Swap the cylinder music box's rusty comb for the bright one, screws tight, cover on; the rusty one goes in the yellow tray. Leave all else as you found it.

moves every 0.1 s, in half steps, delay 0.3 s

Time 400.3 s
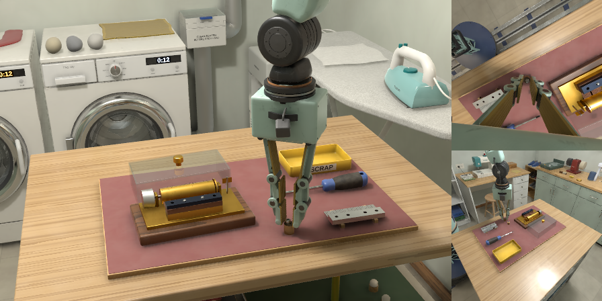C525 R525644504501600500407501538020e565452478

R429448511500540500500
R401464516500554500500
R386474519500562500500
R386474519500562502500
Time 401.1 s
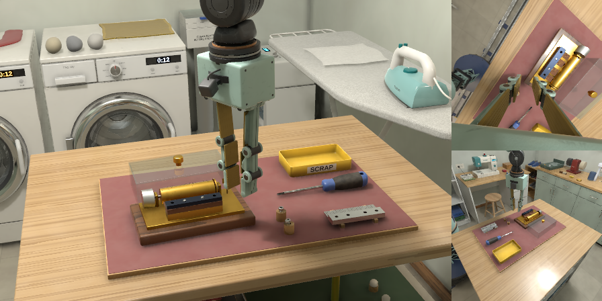C525 R496628509501600500442501582035e560453473

R466532508501518504500
R487532502
R500520500
hold
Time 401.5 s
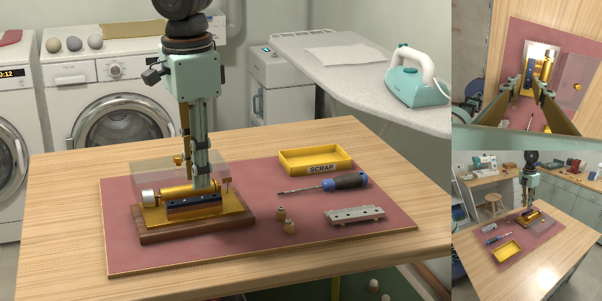C525 R480628512502600500471501596035e552460475

R500502500
hold
hold
hold
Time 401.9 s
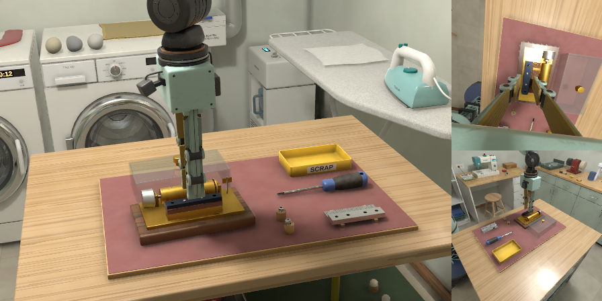C525 R479632512500600500472500596035e551461475

R500512500
R500524500
R500528500
R500522500
R500512500
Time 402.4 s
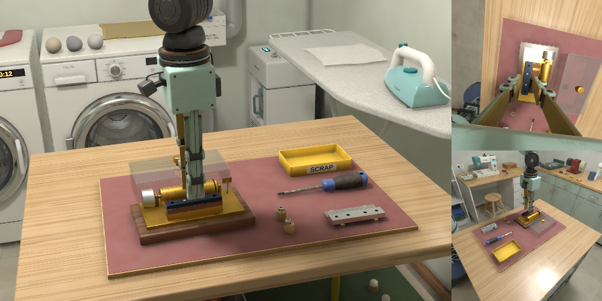C525 R479634512500600500472500596035e550462476

hold
hold
R500500500500500500466
hold
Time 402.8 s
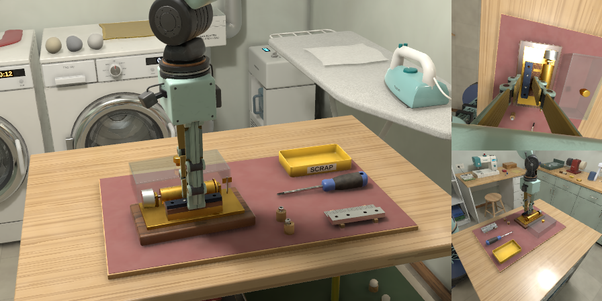C525 R479637512500600500472500596034e548464476

hold
hold
hold
hold
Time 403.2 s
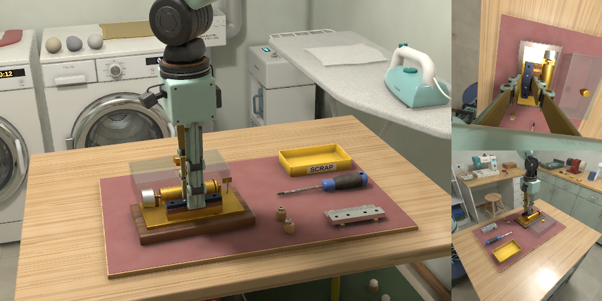C525 R479637512500600500472500596020e548464476

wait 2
R500482500
R500466498
R505456485
R506464467
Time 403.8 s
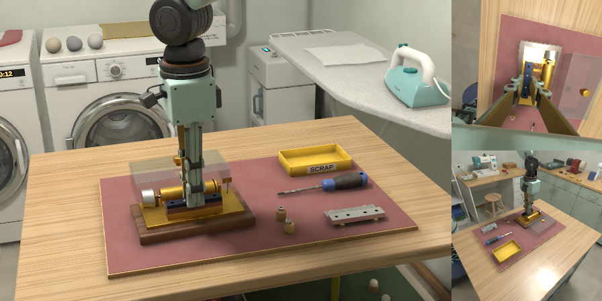C525 R479637512500600500472500596019e549463476

R514500437
R519540418
R518564424
R517560444
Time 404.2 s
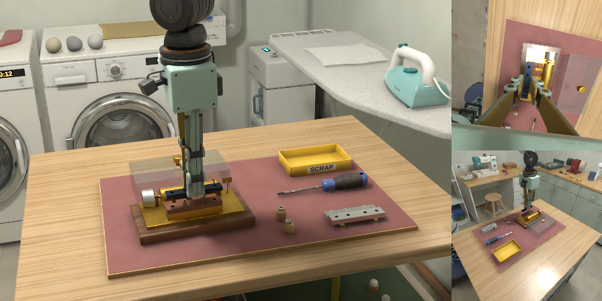C525 R481630504500600500472500596019e553458471

R510560469
R504560489
R500546498
R500528502498500502514
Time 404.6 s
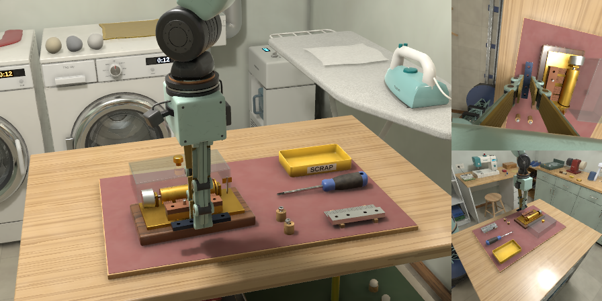C525 R484642492500600502472499596019e546462466

R500510502
hold
hold
hold
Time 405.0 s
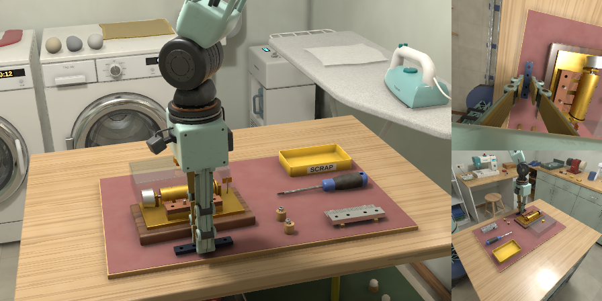C525 R484651492500600500472500596020e542466469

hold
hold
R500484500
R500466500
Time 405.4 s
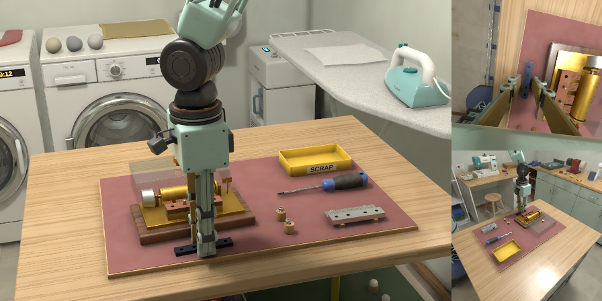C525 R484651492500600500472500596034e542466469

R500442500
R497428507
R492428531
R487442561
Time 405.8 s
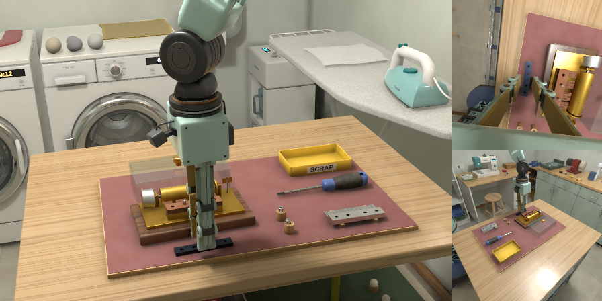C525 R484644492500600500472500596034e546462467

R481468582
R478488583
R484510562
R492520533
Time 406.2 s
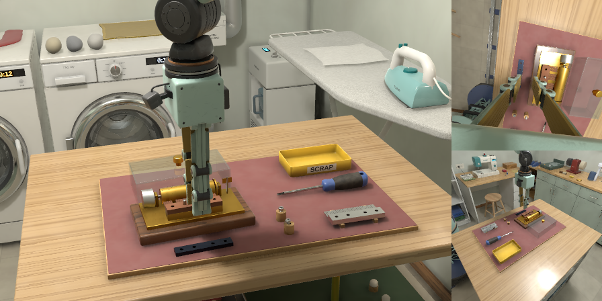C525 R482631503500600499472500596034e552458470

R498514510504500501500
hold
R500502500
hold
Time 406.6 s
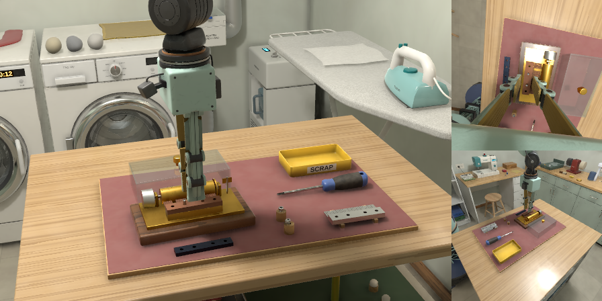C525 R479633511500600499472501596034e550462476

hold
hold
R500512500
R500524500
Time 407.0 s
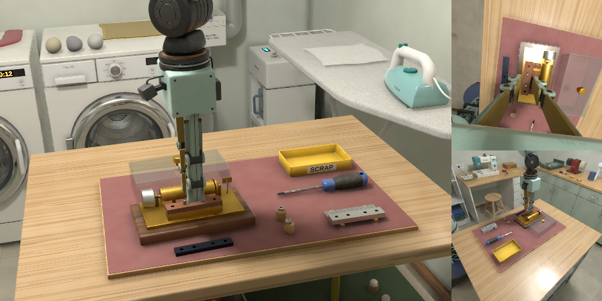C525 R479634512500600500472500596034e550462476

R500528502
R500522500
R500512500
hold
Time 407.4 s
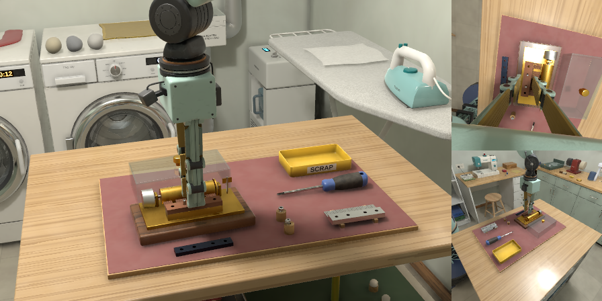C525 R479638512500600500472500596034e548464477

hold
R500500500500500500466
hold
hold
hold
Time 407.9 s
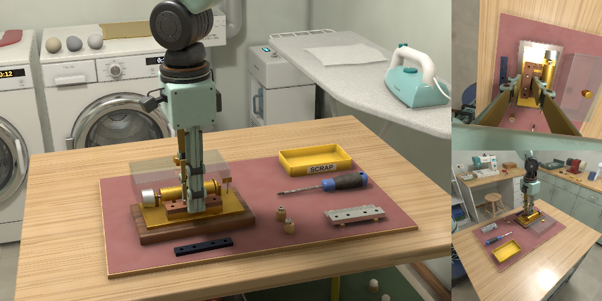C525 R479639512500600500472500596034e547465477

hold
hold
hold
hold
